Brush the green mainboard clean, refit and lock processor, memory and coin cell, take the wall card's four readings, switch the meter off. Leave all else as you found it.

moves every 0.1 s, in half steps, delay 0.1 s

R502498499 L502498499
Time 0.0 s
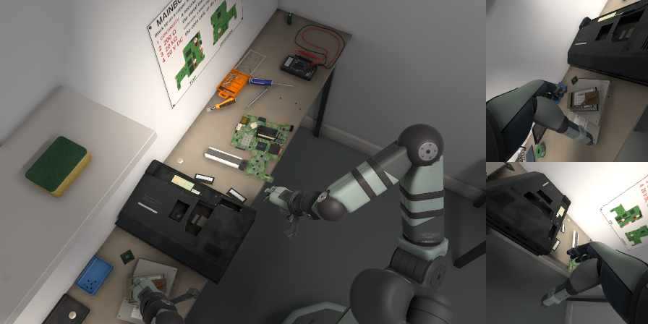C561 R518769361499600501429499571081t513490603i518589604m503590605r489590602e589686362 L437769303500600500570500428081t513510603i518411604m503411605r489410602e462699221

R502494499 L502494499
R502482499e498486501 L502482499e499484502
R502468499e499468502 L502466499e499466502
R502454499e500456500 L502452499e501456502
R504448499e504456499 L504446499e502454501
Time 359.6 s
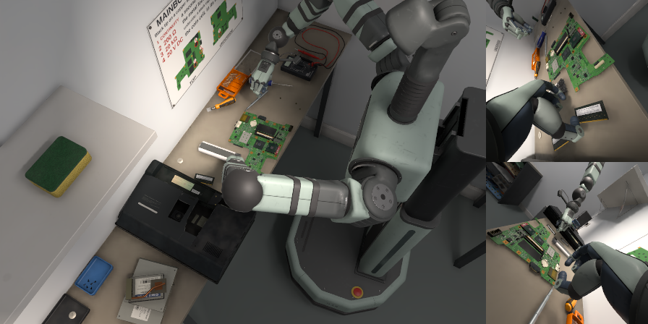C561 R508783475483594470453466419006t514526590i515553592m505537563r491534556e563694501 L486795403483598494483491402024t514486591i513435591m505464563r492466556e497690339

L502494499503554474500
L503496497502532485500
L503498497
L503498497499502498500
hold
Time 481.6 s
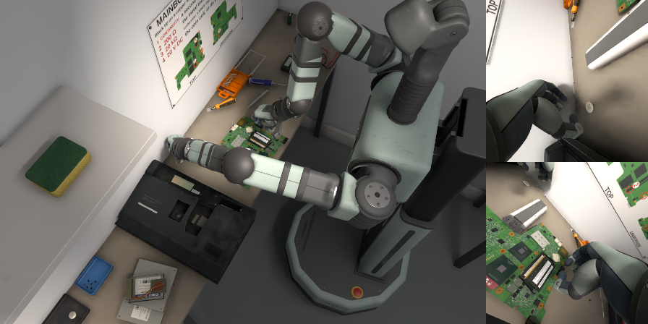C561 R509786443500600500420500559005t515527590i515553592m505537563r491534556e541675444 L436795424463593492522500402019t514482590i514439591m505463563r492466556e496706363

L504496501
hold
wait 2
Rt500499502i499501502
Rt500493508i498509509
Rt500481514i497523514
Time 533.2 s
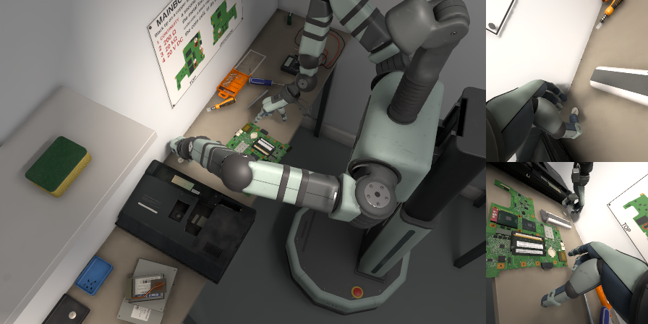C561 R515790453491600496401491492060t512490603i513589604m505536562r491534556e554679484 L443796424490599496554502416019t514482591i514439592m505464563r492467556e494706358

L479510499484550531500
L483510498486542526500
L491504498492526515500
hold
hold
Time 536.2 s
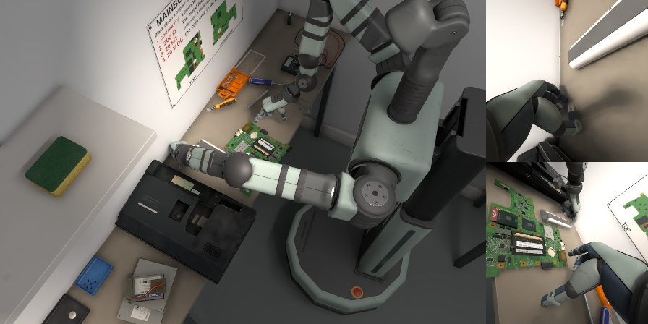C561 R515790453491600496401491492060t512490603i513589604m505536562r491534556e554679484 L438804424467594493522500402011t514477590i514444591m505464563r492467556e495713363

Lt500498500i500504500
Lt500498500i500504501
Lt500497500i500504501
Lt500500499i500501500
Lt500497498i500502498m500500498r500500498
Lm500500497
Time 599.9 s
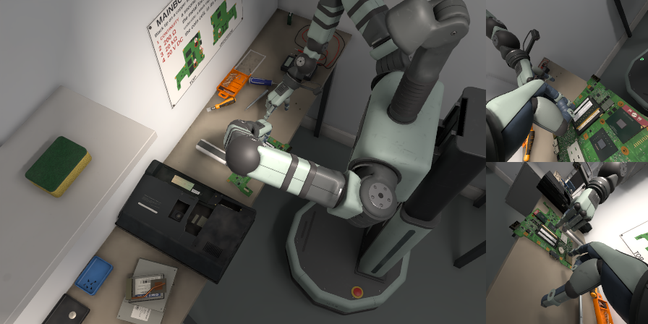C561 R520792461486598490420482443060t512490603i513589604m505536562r491534556e567687500 L511790432504600504436505424000t517463576i513453607m505464562r491467556e498694362

Lt496544521i500464496
Lt498533506
Lt499518498
hold
hold
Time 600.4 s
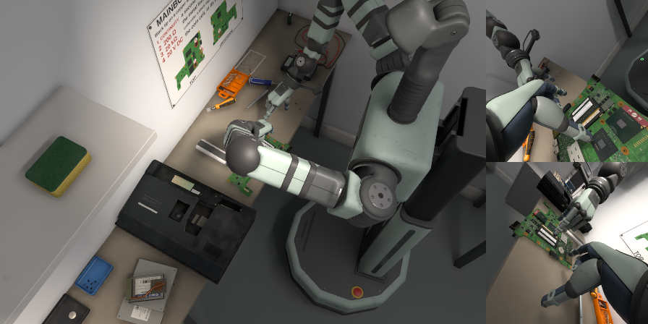C561 R520792461486598490420482443060t512490603i513589604m505536562r491534556e567687500 L511790432504600504436505424057t513508604i513415605m505464562r491467556e498694362

hold
L501504498t500498500i500502500
L501512498t500494501i500506498
L501516498t500492500i500508494
L502516499t500490495i500509489
L502516499t500489490i500508487
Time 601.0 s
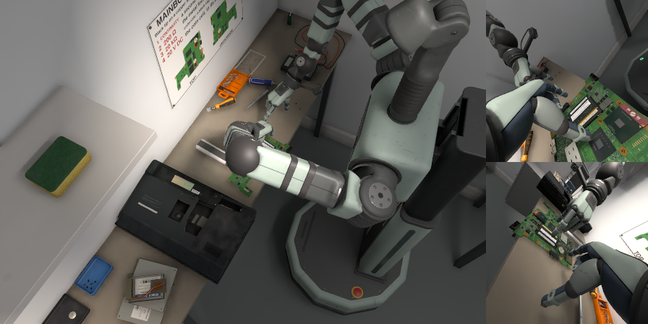C561 R520792461486598490420482443060t512490603i513589604m505536562r491534556e567687500 L511792432504600504436505424049t513505604i513423604m505464562r491467556e498696363

L501514498t500489488i500503494
L501514498t500494492i500503495
L501514498t500496495i500502498
L501516498t500499500i500503499
L499514498t500489498i501511497m500500498r500500498
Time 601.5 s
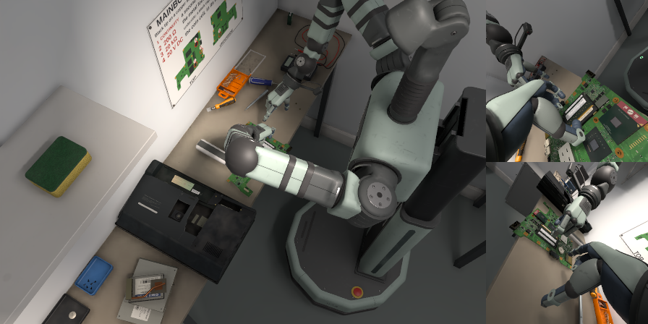C561 R520792461486598490420482443060t512490603i513589604m505536562r491534556e567687500 L511796433504600504436506423031t513491592i513431592m505464562r491467556e497699364

L501508498t500499500i500501500m500499500r500499500
L501502498t500501498i500498500m500500501
Lt500504499m500500501r500500501
hold
hold
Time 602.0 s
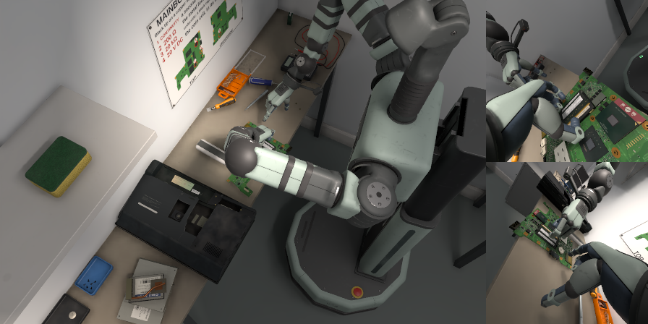C561 R520792461486598490420482443060t512490603i513589604m505536562r491534556e567687500 L511798433504600504436506423028t513489591i513433591m505463562r491466556e497701365

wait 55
L502510493
L503520489
L503522489
L502516493
hold
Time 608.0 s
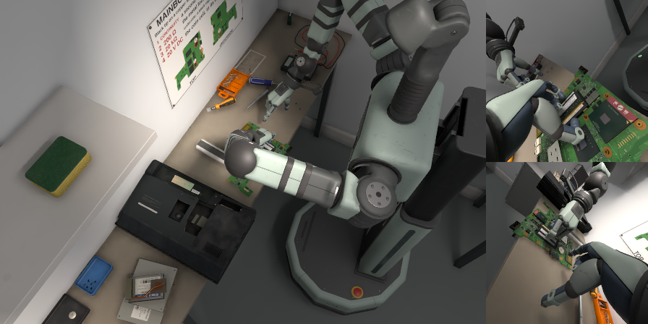C561 R520792461486598490420482443060t512490603i513589604m505536562r491534556e567687500 L511802431504600504436506423029t513489590i513432591m505463562r491466556e497703365

L501502498
hold
Li500499500
hold
hold
hold
L499502498i499499501
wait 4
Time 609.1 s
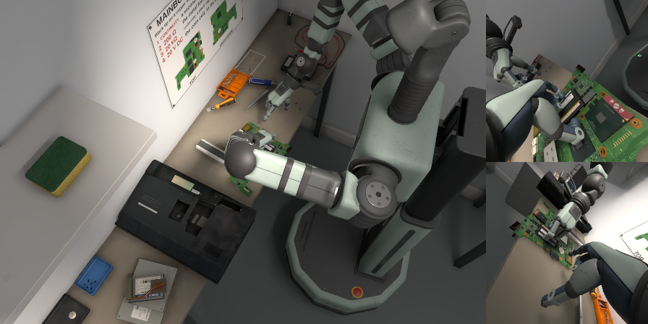C561 R520792461485598490420482443060t512490603i513589604m505536562r491534556e567687500 L511803431504600504436506424029t513489590i513432591m505463562r491466556e497704365

hold
Lt500501500
hold
hold
L501504498i499499501
L501506498
hold
L499506498
hold
Li499498502
hold
Lt499500500
hold
hold
L499504498
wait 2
Li499497501
Lt501500500
hold
Lt501497500i500503501
L501502498t501495500i501505500
hold
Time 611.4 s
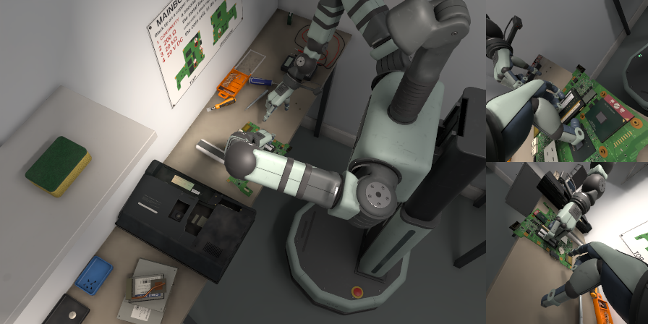C561 R520792461486598490420482443060t512490603i513589604m505536562r491534556e567687500 L511803431504600504436506424029t513489591i513432591m505463562r491466556e497704365

Lt501496500i501505500
Li500499500
Lt499500500i500502500
Lt499498499i500504499m500500498r500500498
Lm500500497
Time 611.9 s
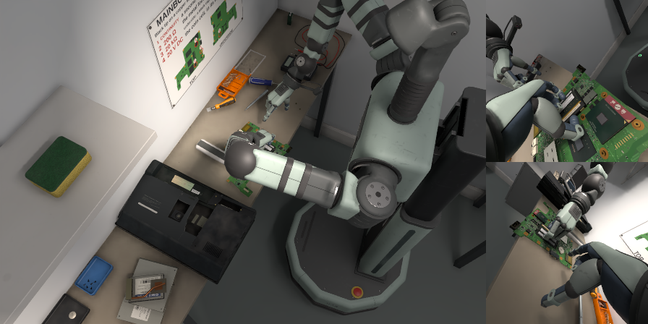C561 R520792461486598490420482443060t512490603i513589604m505536562r491534556e567687500 L511803431504600504436506424023t513485591i514435591m505463562r491466556e497704365

Lt500497499i500505499r500500497
Li501504500m500500498
Lm500500498r500499498
hold
Li500504500
hold
Lt501496500
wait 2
Lt500496499
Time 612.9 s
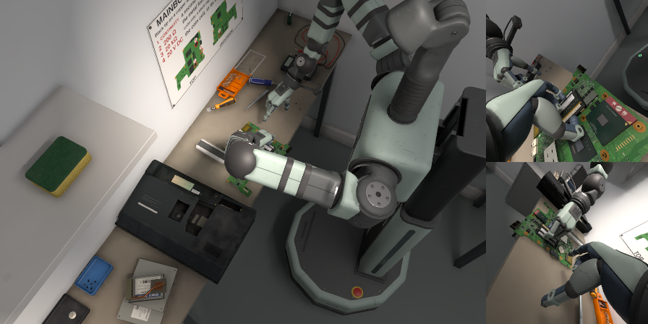C561 R520792461486598490420482443060t512490603i513589604m505536562r491534556e567687500 L511803431504600504436506424023t513485591i514437591m505463558r491465552e497704365

hold
hold
R512494513 L507502504501498502500
R522490529 L515502508501494502500
R529486540 L520500513498492501500
R532488541 L521500515498494501500
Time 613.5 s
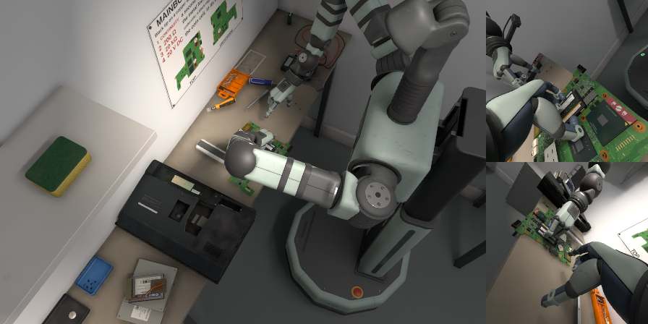C561 R523791465486598490420482443060t512490603i513589604m505536562r491534556e570686502 L513803432503600505438506422023t513485591i514437591m505463558r491465552e497704365

R529488540 L519500516500494500500
R527486538 L520502513500494500500
R526486536 L520502511500492500500t501496499
R526488535 L520502511500492500500
R518492520 L520500513500494500500
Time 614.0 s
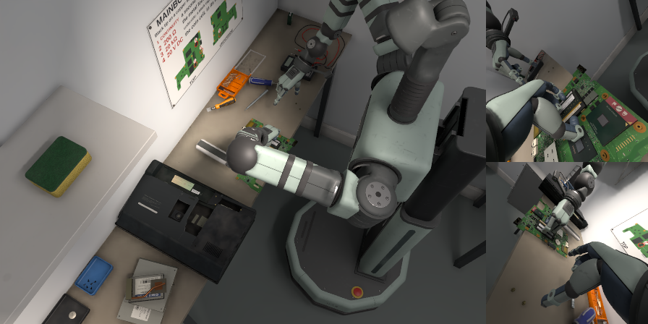C561 R531787476486598490420482443060t512490603i513589604m505536562r491534556e579682504 L517803436503600504443505418023t513485591i514437591m505463558r491465552e498704368

R508496506 L520500513500494500500
L518502512500494500500t500496499
L518502512500494500500
L520500513500494500500
L520500513500494500500
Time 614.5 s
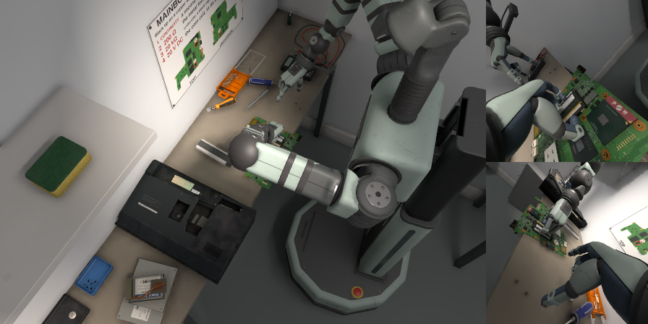C561 R532787478486598490420482443060t512490603i513589604m505536562r491534556e582681505 L521803440503600504448505415023t514485591i514437591m505463558r491465552e499704371

hold
L504502501500498500500
hold
hold
hold
